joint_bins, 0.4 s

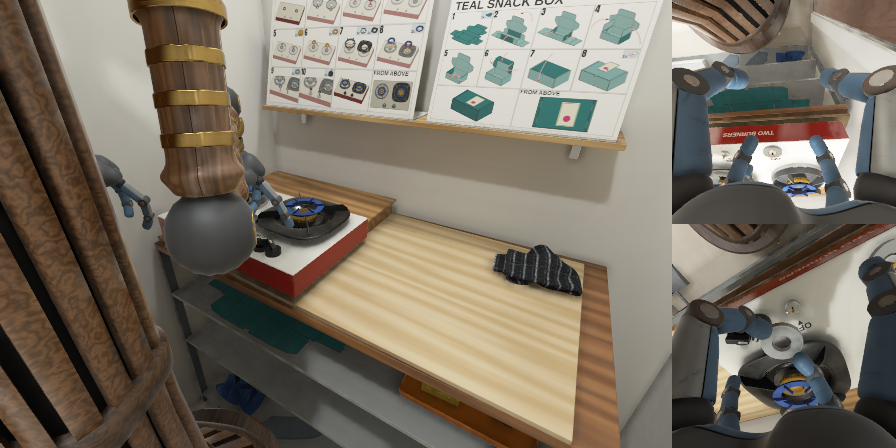R joints -18 -20 -2 129 -4 -106 28, 366 -148 969, 5 -4 -100, 99 -15 6, 43, tips 0 -33 163, 116 0 177, 0 30 163, -117 0 177. L joints -2 -39 -13 140 -5 -94 -66, 268 139 983, 12 -7 -99, -22 97 -10, 120, tips 0 70 179, 69 0 179, 0 -69 179, -69 0 179. Torso joints 616. Base. Camera -374 -473 1362, 88 11 -47, 12 -99 -1

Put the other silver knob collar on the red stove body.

129 133 123 110 134 135 134 37 128 128 128 128 128 128 128 128 128 128 128 128 128 128 128 128 128 128 128 156 128 128 128 128 128 128 128 128 128 128 128 128 128 128 128 128
